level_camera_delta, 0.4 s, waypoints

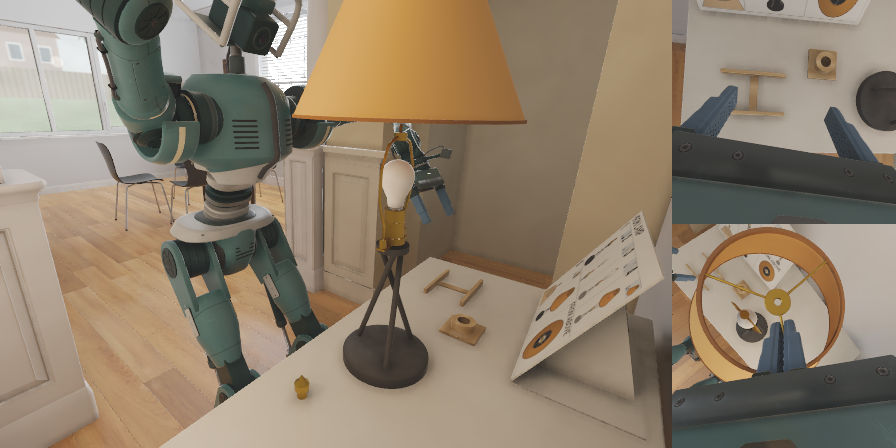R 67 -169 512, 56 83 -5, 37 -30 -88, 3. L 268 253 855, 38 83 -41, -74 0 -67, 100. Base. Camera 473, 0 31 95, 100 -2 0

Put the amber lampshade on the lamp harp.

R516645534501496499497 L500500500 B500500500
